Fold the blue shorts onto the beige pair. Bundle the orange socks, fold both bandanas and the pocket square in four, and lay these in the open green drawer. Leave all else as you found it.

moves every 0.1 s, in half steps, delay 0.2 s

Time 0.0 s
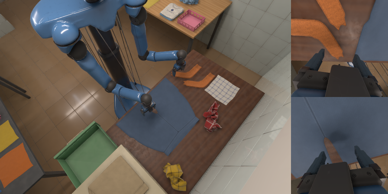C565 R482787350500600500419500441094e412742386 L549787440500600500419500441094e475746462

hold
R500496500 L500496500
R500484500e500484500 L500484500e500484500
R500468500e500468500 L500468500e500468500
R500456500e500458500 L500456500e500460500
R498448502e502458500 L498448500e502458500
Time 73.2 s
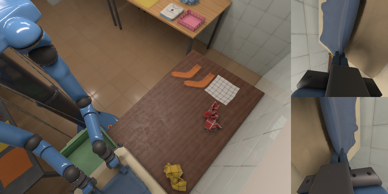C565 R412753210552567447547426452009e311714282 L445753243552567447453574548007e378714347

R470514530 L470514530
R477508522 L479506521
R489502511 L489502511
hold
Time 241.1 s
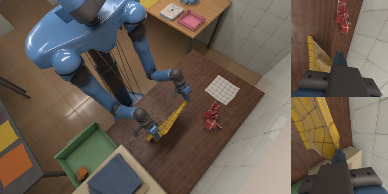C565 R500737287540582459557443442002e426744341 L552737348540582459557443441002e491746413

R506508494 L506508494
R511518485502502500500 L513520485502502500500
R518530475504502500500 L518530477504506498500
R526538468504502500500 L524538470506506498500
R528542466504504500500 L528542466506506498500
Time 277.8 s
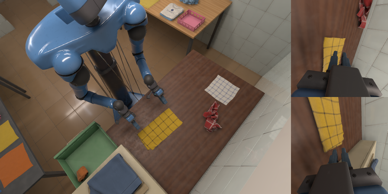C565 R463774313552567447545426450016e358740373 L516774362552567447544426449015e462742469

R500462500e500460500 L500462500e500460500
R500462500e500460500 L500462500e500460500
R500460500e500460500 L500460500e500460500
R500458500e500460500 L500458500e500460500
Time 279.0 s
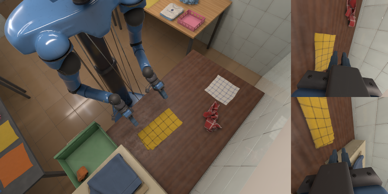C565 R463750313552567447545426450016e358714373 L516750362552567447544426449015e461716469

hold
hold
hold
R506500500504506500540 L502498502504506500524
R512504501508514499540 L506496506508510497500
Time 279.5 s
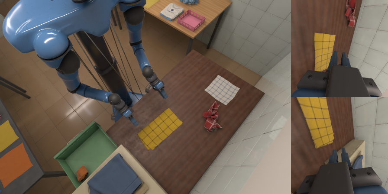C565 R463750313552567447545426450016e358714373 L516750362552567447544426449015e461716469

R520508501514522499540 L509496509512516495500
R526510502518526501540 L511498511516520495500
R528510502518528501540 L513498513518522495500
R528510504518530501540 L515498513518524495500
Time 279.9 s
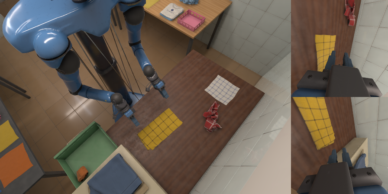C565 R466751313546571447538430439034e365717368 L517750364549570447537429440039e458716468

R528512504518530501534 L515498513518522495500
R528512504518528501500 L513498513518522495500
R528510504520528499500 L513498515520522495500
R528510504520528499500 L513496515520522495500
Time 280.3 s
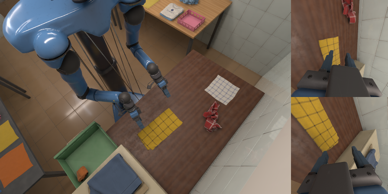C565 R472754314533578448523440424090e377721363 L520749366543575449523437426039e454716463

R528510504518528501500 L513496513518522495500
R528510504518530501500 L513498513518522495500
R528510506520528501500 L513498513518522495500
R528512506520528501500 L513498513518522495500
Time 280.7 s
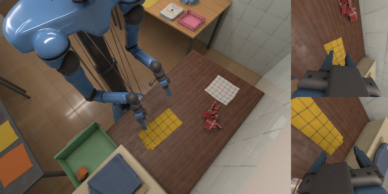C565 R478756315523585453504451413090e390723359 L523749369537580453507447415039e453718458

R528510504518528501500 L513498515518522495500
R528510506518528501500 L515496515518522495500
R526510506518530501500 L513496515518522495500
R528510506518530499500 L513498515520522495500
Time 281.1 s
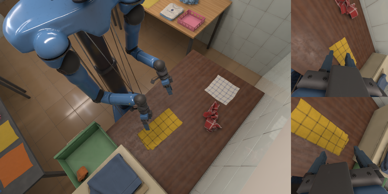C565 R485759316513592462485464408090e403723356 L526748373533585458490459409039e454719453

R528510506518528499500 L515498515520522495500
R528510506520528501500 L513498515518522495500
R530510506520528501500 L513496515518522495500
R531510508518528499500 L515496515518522495500
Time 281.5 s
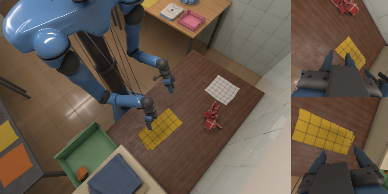C565 R491762317506596473464477410090e414721353 L529748376530589465473473408039e457721449

R529510508518528499500 L515498513518522495500
R530508506518528501500 L513498515518522495500
R530508506518528501500 L513496515518522495500
R531508508518528499500 L515496515518522495500
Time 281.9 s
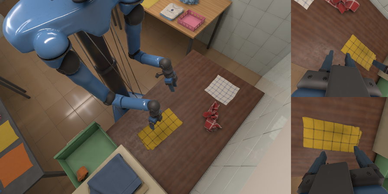C565 R498764319502599487445490417090e423719350 L532748379528592472456486411039e460722445

R525506506516522499500 L513498511516518497500
R516504505510516499500 L509498507510512497500
R508502501506508500500 L502498506506506498500
R502500500502502500500
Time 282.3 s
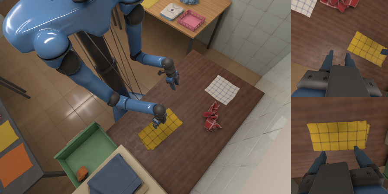C565 R504766320500600499430499428090e429716347 L535747382527594479443498418039e463722442

R500498500 L498498500500500500500
hold
hold
hold
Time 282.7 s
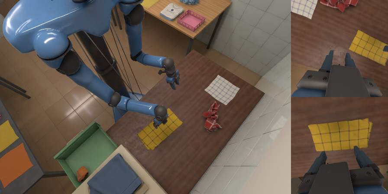C565 R504766320500600500429500430090e429716346 L535747382528594480442500419039e463723442

hold
L500500498
hold
L500500500
hold
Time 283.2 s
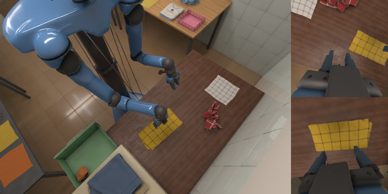C565 R504766320500600500429500430090e429716346 L535747382528594480442500419039e463723442

hold
R500514500500502500484
R500532498
R498552498500504500500
R498564496
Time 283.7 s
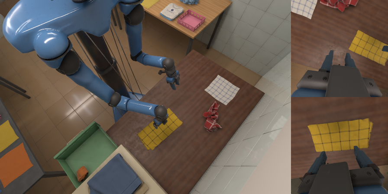C565 R504769320500600500428500431083e429716346 L535747382528594480442500419039e463723442

R498570496500504500500
R498568496500506498500
R498568496500506498500
R498570498500506500500
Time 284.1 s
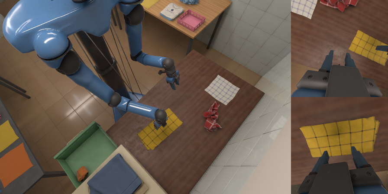C565 R504784319500600500426500433074e429716346 L535747382528594480442500419039e463723442

R500570498500506500500
R500566500
R500552500
R500538500
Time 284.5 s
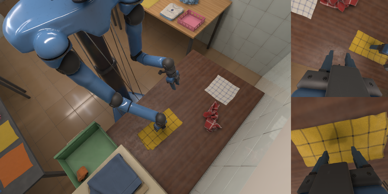C565 R504800319500600500423500436074e433714344 L535747382528594480442500419039e463723442

R500520500
hold
hold
hold
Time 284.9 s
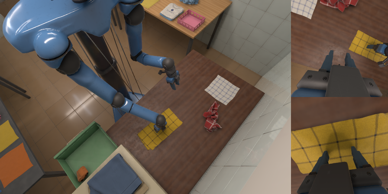C565 R504805319500600500423500436074e435713344 L535747382528594480442500419039e463723442

R500500500
R500502500
R500504500
hold
R500502500
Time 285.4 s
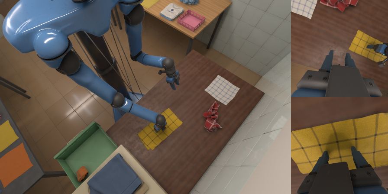C565 R504805319500600500423500436074e436713344 L535747382528594480442500419039e463723442

R500502500
R500502500
R500502500
R500502500500500500494
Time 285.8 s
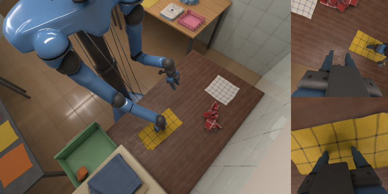C565 R504806319500600500423500436074e436713343 L535747382528594480442500419039e463723442

hold
hold
R500500500
R500502500500500500494
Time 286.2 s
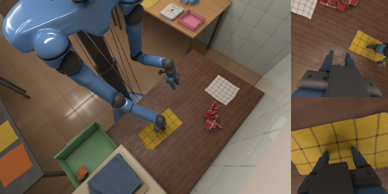C565 R504806319500600500423500436068e436712343 L535747382528594480442500419039e463723442

hold
hold
R500502500
R500504500
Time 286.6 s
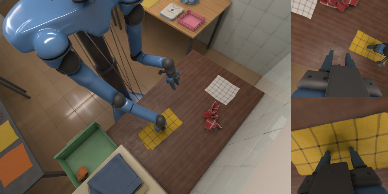C565 R504807319500600500423500436062e437712343 L535747382528594480442500419039e463723442

R500506500
hold
hold
hold
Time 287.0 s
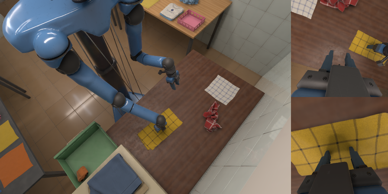C565 R504807319500600500423500436062e437712343 L535747382528594480442500419039e463722442

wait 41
R498506502500500500492
hold
hold
hold
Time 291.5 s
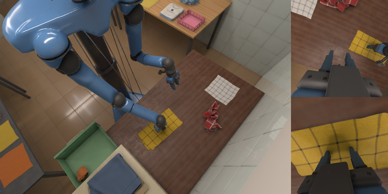C565 R504807319500600500423500436054e437712343 L535747382528594480442500419039e463723442

R498508500500500500494
hold
R496506500
hold
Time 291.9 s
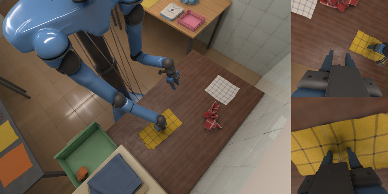C565 R504807319500600500423500436049e437712343 L535747382528594480442500419039e463723442

R496506500500500500493
hold
hold
hold
